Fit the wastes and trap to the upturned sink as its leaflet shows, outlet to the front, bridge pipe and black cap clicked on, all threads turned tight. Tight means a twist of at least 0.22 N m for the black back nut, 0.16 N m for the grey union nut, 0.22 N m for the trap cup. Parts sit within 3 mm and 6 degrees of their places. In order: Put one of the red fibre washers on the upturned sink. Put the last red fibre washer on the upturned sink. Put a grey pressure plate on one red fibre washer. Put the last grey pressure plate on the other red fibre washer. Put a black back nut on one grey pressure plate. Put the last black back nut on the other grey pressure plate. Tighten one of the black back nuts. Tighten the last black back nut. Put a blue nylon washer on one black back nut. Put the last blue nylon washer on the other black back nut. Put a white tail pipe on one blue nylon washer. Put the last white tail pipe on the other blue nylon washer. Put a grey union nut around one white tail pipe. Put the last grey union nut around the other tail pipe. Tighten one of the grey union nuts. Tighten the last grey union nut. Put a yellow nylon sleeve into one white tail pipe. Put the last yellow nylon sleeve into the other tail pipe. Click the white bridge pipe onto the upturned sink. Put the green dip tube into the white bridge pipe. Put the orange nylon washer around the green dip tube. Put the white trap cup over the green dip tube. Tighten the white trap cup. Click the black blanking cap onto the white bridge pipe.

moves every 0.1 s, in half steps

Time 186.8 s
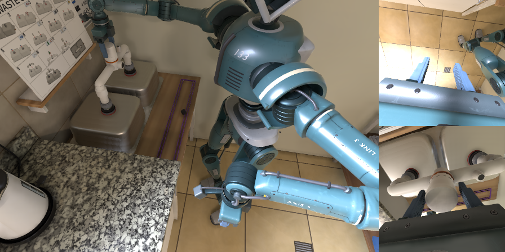C551 R411644476500600500517500599071e478606507 L532663299500600500526500596053e603592279

R500500500498388500500
R500500500498388502500
R500500500500388502500e500494502
R500500500500390502500
R498500500500390502500
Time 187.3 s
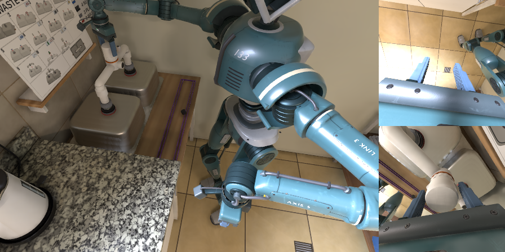C551 R411644476499600500417500556071e478606507 L532663299500600500526500596053e603592279

R500500500500388500500
R500500500500388500500e500494500
R500500500500388502500
R500500500498388502460
R500500500500388500460
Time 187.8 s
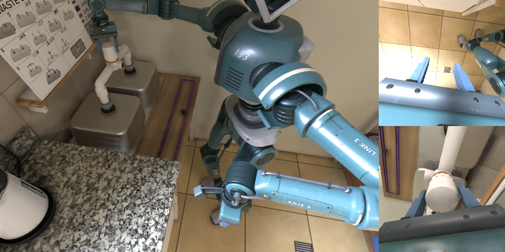C551 R411644476500600500410500456061e478605507 L532663299500600500526500596053e603592279

R500500500500396502460e500494502
R500500500500436502460
R500500500500476500490
R500500500500496500490
R500500500500500500490
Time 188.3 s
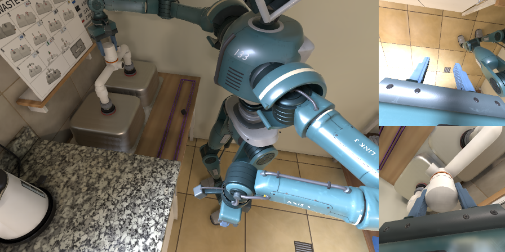C551 R410644476500600500434500425057e478604507 L532663299500600500526500596053e603592279

hold
hold
R500500500500546500500
R500500500500594500500
R500500500500612500500
R500500500500610498500e500500500
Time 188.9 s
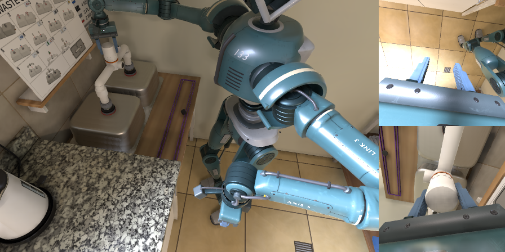C551 R410644476500600500402500480057e478605507 L532663299500600500526500596053e603592279

R500500500500612498500
R500500500500612498500
R500500500500612498500
R500500500500612498500
R500500500500612496500e498500496
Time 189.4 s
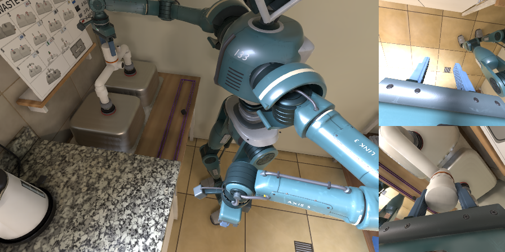C551 R411644476499600500433499575057e478606507 L532663299500600500526500596053e603592279

R500500500500612496500
R500500500500612496500
R500500500498612496500
R500500500498612496500e498498498
R500500500498612496500
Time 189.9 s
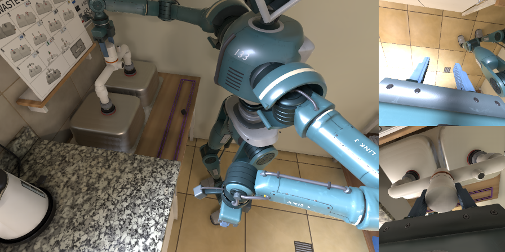C551 R411644476499600501531499595057e478606507 L532663299500600500526500596053e603592279

R500500500498614496500
R500500500498612498500
R500500500498612498500
R500500500498612498500
R500500500498612498500
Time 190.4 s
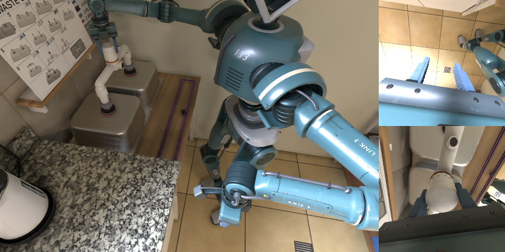C551 R410644476499600501595500531057e477608506 L532663299500600500526500596053e603592279

R500500500498612498500e500500500
R500500500498612498500
R500500500498596498514
R500500500498520498500
R500500500498438500500
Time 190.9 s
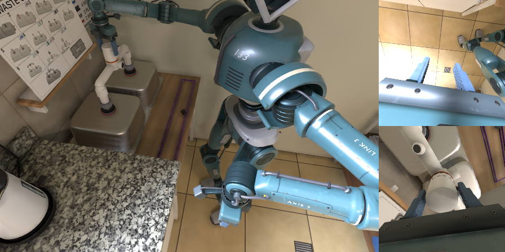C551 R410644476500600500593500463071e477609506 L532663299500600500526500596053e603592279

R500500500498396500500
R500500500498390500500
R500500500500390500500e500490502
R500500500500390502500
R502500500498390502500
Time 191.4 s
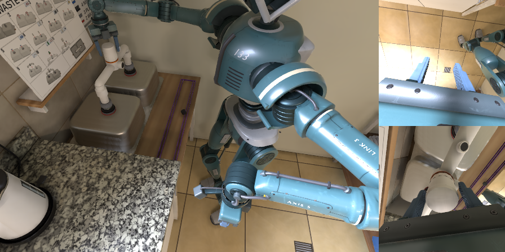C551 R410644476500600500580500560071e477607506 L532663299500600500526500596053e603592279

R500500500498390500500
R500500500500390500500
R500500498500390502500
R500500500500392502500e502492504
R500500502500390500500
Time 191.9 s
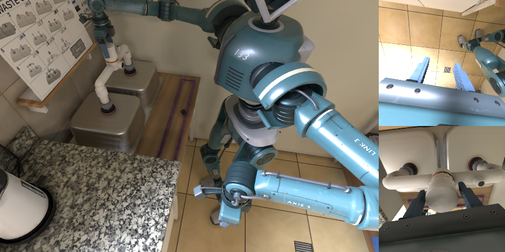C551 R410644476500600500490500599071e478607507 L532663299500600500526500596053e603591279

R500500500500390500500
R500500498498390502500
R500500500498390502500
R500500502500390500500e502494502
R500500500500390500500
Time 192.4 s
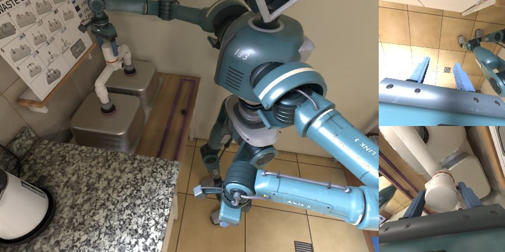C551 R411644476500600500409500542071e478606507 L532663299500600500526500596053e603591279

R500498498500392502500
R500500500500392502500
R500500500500390502500
R500500500498390500500e500492502
R500500500498392500500
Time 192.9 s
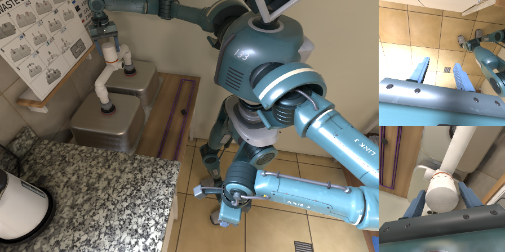C551 R411644476500600500417500445071e478604507 L532663299500600500526500596053e603592279

R500500500500392502500
R500500500500390502460
R500500500500390502460
R500500500500398502460
R500500500500436500460e502494502
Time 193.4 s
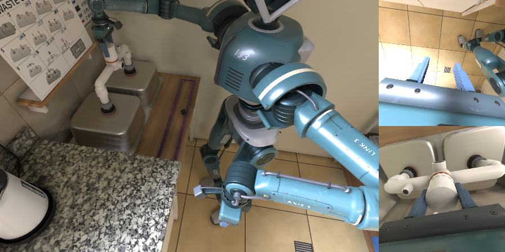C551 R411644476500600500498500400057e478604507 L532663299500600500526500596053e603592279

R500500500500476500490
R500500500498496500490
R500500500500500500490
hold
hold
hold
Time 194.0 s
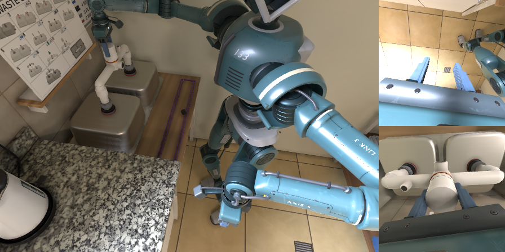C551 R411644476500600500503500400057e478603507 L532663299500600500526500596053e603592279

R500500500500546500500
R500500500500592500500
R500500500500608498500
R500500500500610498500
R500500500500610498500e500498500
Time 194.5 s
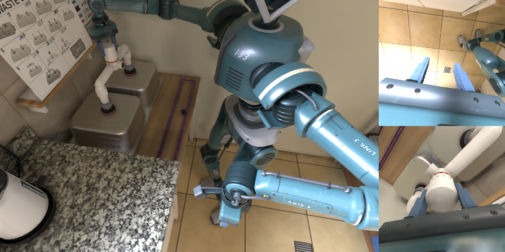C551 R411644476499600500434500425057e478605507 L532663299500600500526500596053e603592279

R500500500500610498500
R500500500500610498500
R500500500500610498500
R500500500500610496500
R500500500500610496500
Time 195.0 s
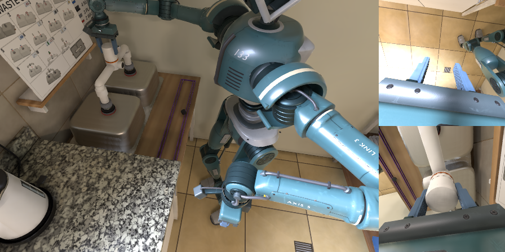C551 R410644476499600501404499527057e478605507 L532663299500600500526500596053e603592279

R500500500498610496500e498496498
R500500500498610496500
R502500500498610496500
R502500500498610496500
R502500500498610496500
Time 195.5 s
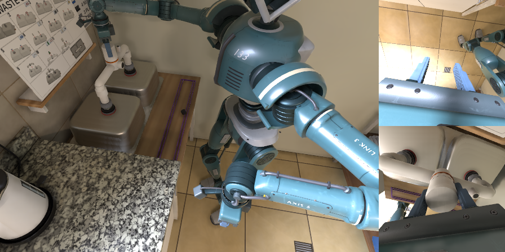C551 R410644476499600501474498596057e478606507 L532663299500600500526500596053e603591279

R502500500498610496500
R500500500498610498500
R500500500498610498500e498500498
R500500500498610498500
R500500500498608498500
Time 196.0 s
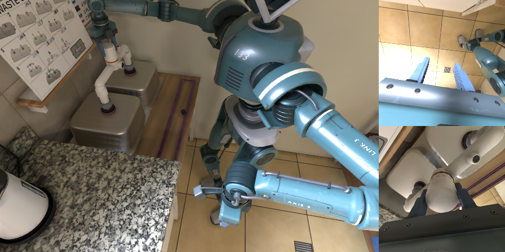C551 R410644476500600501569499572057e477607506 L532663299500600500526500596053e603592279

R500500500498610500500
R500500500498610500500
R500500500498610498500e500502500
R500500500500610498500
R500500500500610498500
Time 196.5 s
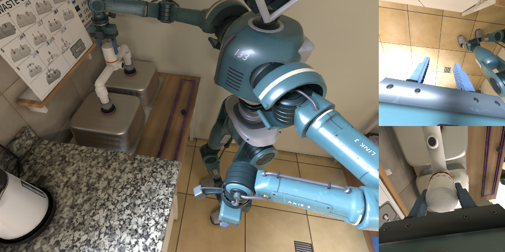C551 R410644476500600500599500489057e477608506 L532663299500600500526500596053e603592279

R500500500500602498500
R500500500500564498500
hold
hold
hold
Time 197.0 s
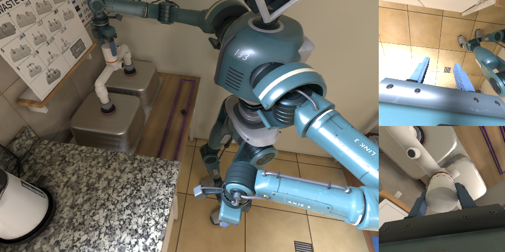C551 R410644476499600500582501443057e477610506 L532663299500600500526500596053e603592279

R500500500498454500514
R500500500498408500500e500488504
R500500500500390500500
R500500500500390500500
R502500500500388500500
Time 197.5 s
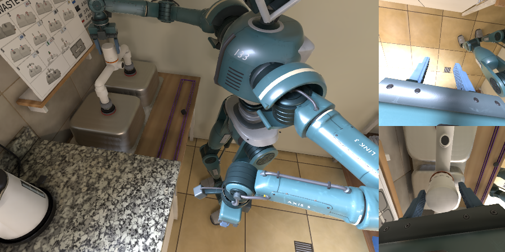C551 R410644476500600500597500524071e477608506 L532663299500600500526500596053e603592279

R500500500500386500500
R500500500500388500500
R500500500498388502500
R500500500498388502500e503490506
R500500500500388500500
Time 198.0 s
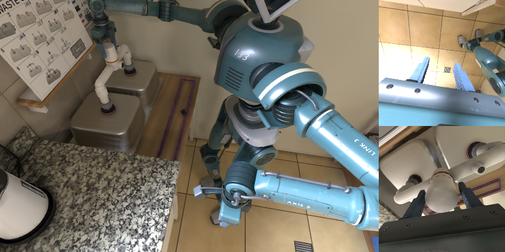C551 R411644476500600500527500596071e478607507 L532663299500600500526500596053e603592279

R500498500500388500500
R500500500500390502500
R500500500498388502500
R500500500500388500500
R500500500500388500500e500494500
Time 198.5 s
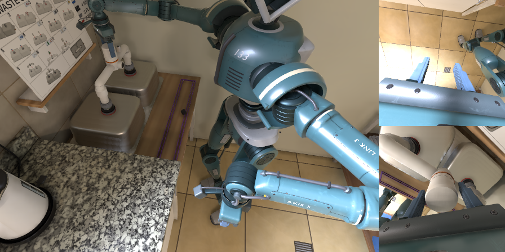C551 R411644476500600500430500572071e478606507 L532663299500600500526500596053e603592279

R500500500500388502500
R500500500498390502500
R500500500500390500500
R500500500500388502500e500494502
R500500498498388502500
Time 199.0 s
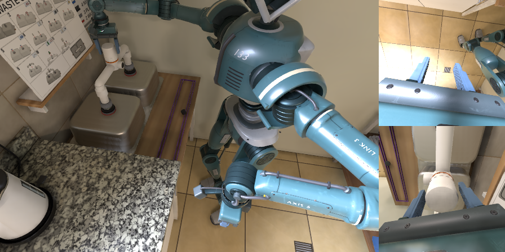C551 R411644476500600500403500476071e478605507 L532663299500600500526500596053e603592279

R500500500498388502500
R500500500500388502460
R500500500500388502460e500492502
R500500500500404500460
R500500502500482500460
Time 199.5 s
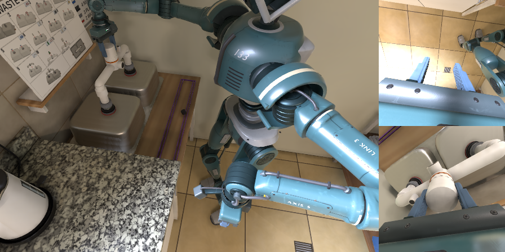C551 R411644476500600500460500408057e478604507 L532663299500600500526500596053e603592279

R498500500500564500490
R498500500500604500490
R500500500502612498490
R500500500502612498500e498498498
R500500500500612498500
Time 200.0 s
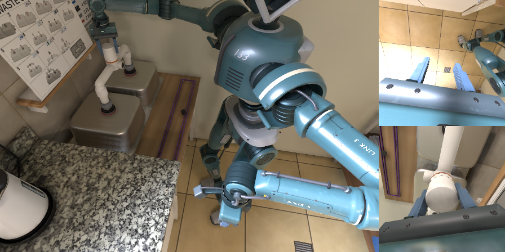C551 R410644476499600500402499480057e478605507 L532663299500600500526500596053e603592279

R500500502500612498500
R500500502500612496500
R500500500500612496500
R500500500500612496500
R502500500500612496500e498500496
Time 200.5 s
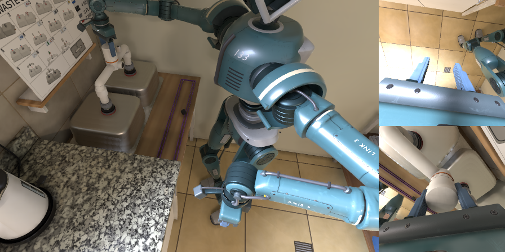C551 R410644476498600501433498575057e478606507 L532663299500600500526500596053e603592279

R502500500498612496500
R502500500498612496500
R502500500498612496500
R502500500498612496500
R502500500498612498500e502500502
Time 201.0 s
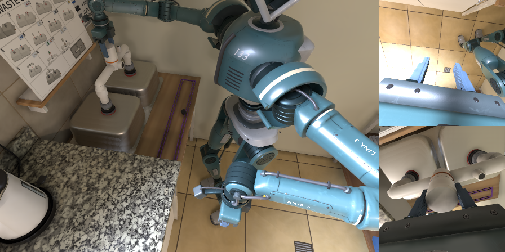C551 R410644476499600501531499595057e477607506 L532663299500600500526500596053e603591279

R500500500498612498500
R500500500498612498500
R500500500498612498500
R500500500498612498500
R500500500498612498500e500502500
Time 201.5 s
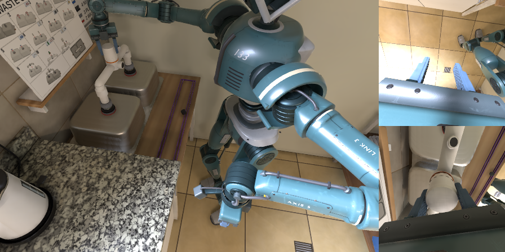C551 R410645476500600501598500521057e477608506 L532663299500600500526500596053e603592279

R500500500500612498500
R500500500500612498500
R500500500500604498500
R500500500500566498500
hold
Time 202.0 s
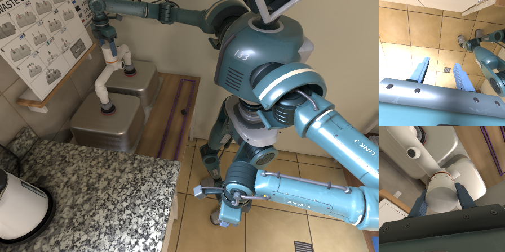C551 R410645476499600500582501443057e477610506 L532663299500600500526500596053e603592279

hold
hold
R500500500498456498514
R500500500498412500500e500488504
R500500500498396500500
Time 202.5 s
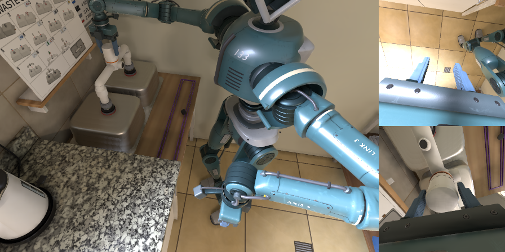C551 R410645476499600500598501481070e478609506 L532663299500600500526500596053e603592279

R500498500500396500500
R500500500500396500500
R500500500500396500500
R500500500500394500500
R500500500498394500500
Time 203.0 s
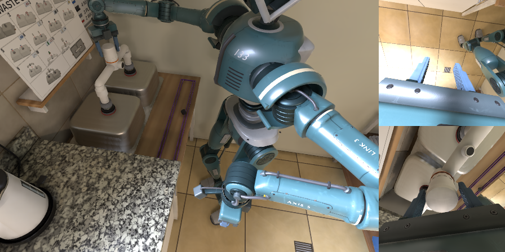C551 R410645476500600500570500571071e477608506 L532663299500600500526500596053e603592279

R500500500498394500500e502490504
R500500500500396502500
R500500500500394502500
R500500500500394500500
R500500500500396500500
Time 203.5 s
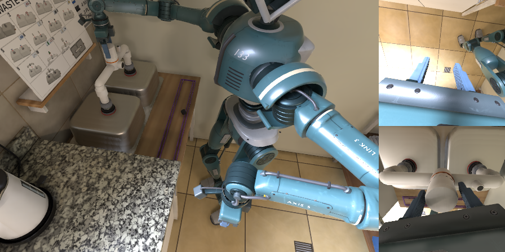C551 R410645476500600500479500598071e478606507 L532663299500600500526500596053e603592279

R500500500498396502500
R500500500498396502500
R500500500500396502500e500494502
R500500498500394502500
R500498500500394500500
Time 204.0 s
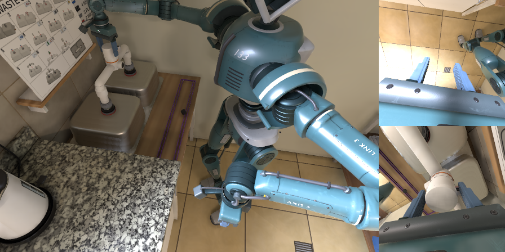C551 R410645476499600500407500537071e478606507 L532663299500600500526500596053e603592279

R500500500500394500500
R500500500500396502500e500494502
R500500500500396502500
R500500500500396500500
R500500500500394500500
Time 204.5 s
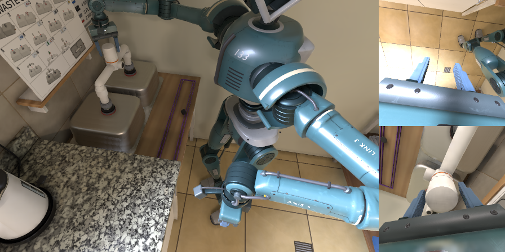C551 R410645476500600500418500443071e478605507 L532663299500600500526500596053e603592279

R500500500498394502460
R500500500498396502460e502494504
R500500500500410500460
R500500500500484500460
R500500500500562500490
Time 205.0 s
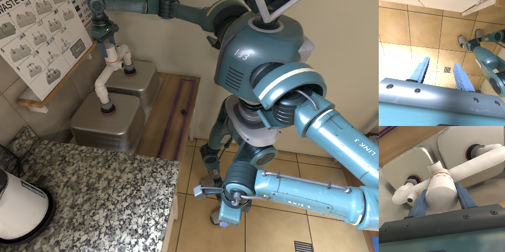C551 R411645476500600500458500409057e478604507 L532663299500600500526500596053e603592279

R500500500500600500490
R500500500500608498490e500498500
R500500500500608498500
R500500500500608498500
R500500500500608498500
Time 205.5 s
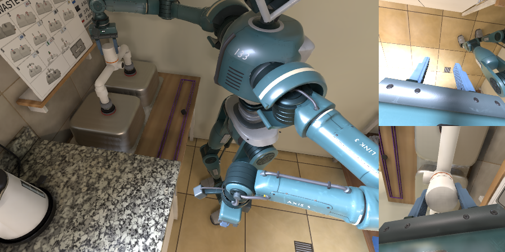C551 R410645476499600500401499486057e478605508 L532663299500600500526500596053e603591279

R500500500500608496500
R500500500500606496500
R500500500500608496500e500500498
R500500500500608496500
R500500500498608496500
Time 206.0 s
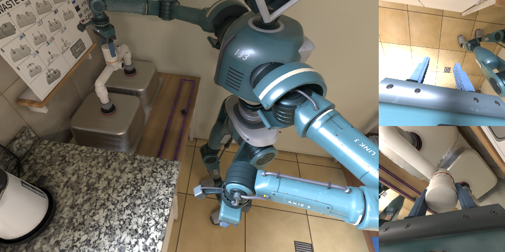C551 R410645476498600501435498576057e478606507 L532663299500600500526500596053e603592279

R500500500498606496500
R500500500498606496500
R500500500498608496500e500500498
R500500500496610496500
R500500500496608498500
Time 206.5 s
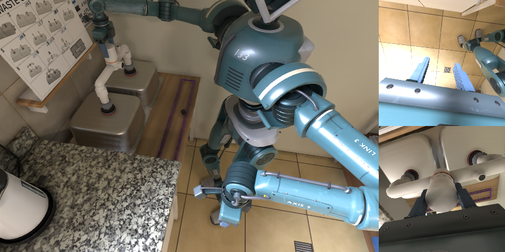C551 R410645476499600501527499596057e478607507 L532663299500600500526500596053e603592279

R500500500498610498500
R500500500498614498500
R500500500500616500500e502502502
R498500500500618500500
R500500502500612500500
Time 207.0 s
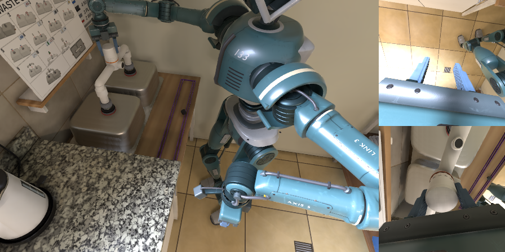C551 R411645476500600500595500531057e478608506 L532663299500600500526500596053e603592279

R500500500500572500500
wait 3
R500496500
R500492500500502498500
hold
hold
R500492500500502498515
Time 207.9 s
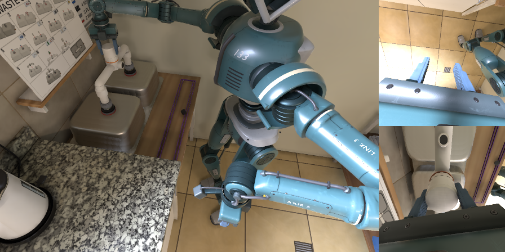C551 R410645476499600500599501511056e478608506 L532663299500600500526500596053e603592279

hold
hold
hold
R500498500
R502478500
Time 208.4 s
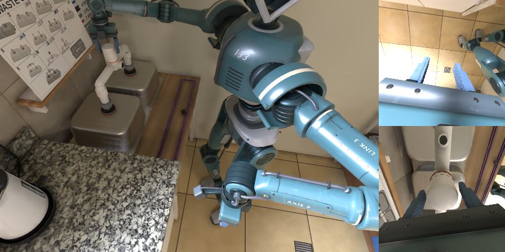C551 R410644476500600500599500510071e477608506 L532663299500600500526500596053e603592279

R502454500500500502500
R500432496501500508500
R501424492503500514500e505464510
R516444476504500522500e516470524
R530478459507500525500e525488532
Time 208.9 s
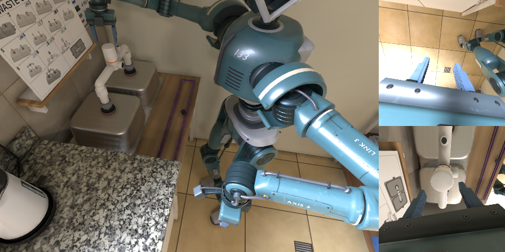C551 R412628474490599502599510510071e478601508 L532663299500600500526500596053e603592279

R543520448507500525500e531514533
R553550443505502526500e533522533
R555572448502502520500
R558582456501502514500
R557586464501502508500
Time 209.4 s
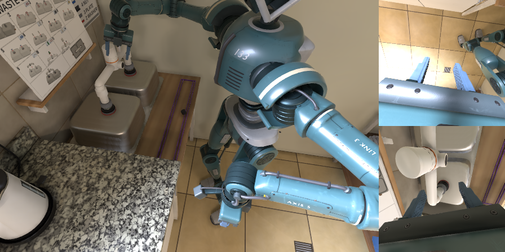C551 R426641460469595506595530510071e486606516 L532663299500600500526500596053e603591279

R559590470
R558592476500500496500
R561594482499500492473
R561594486497502488500
R563594492496502484500
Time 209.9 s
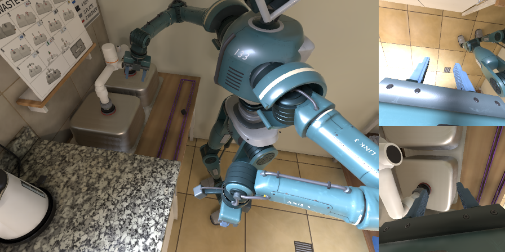C551 R442667454473596505596527509058e491613518 L532663299500600500526500596053e603591279

R564594498496502478500
R566594501496502476500
R569596507495502472500
R569592511495502470500
R572588517495502468500
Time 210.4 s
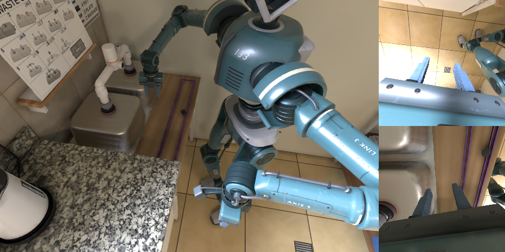C551 R460692455496600502600504506044e495619519 L532663299500600500526500596053e603591279

R574586521495502468500
R577582525495502466500
R581576528492502465500
R581568530492502465500e510510503
R580560532495502466500
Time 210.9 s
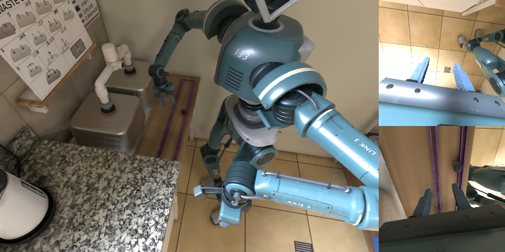C551 R482714462528596496596472505044e499624520 L532663299500600500526500596053e603591279

R565542526497502474500
R550526517498502482500
R527512507
R508504503500500496500
hold
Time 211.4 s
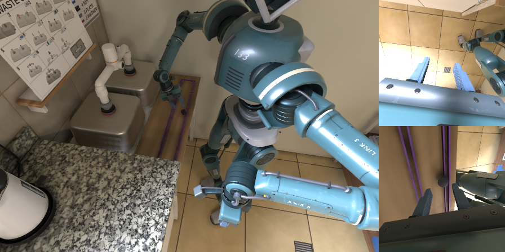C551 R493721466542591494591459505044e501626521 L532663299500600500526500596053e603592279

R498498500500500500500
R500500500
R506510499
R512520497500500498500
R518530496498500496500
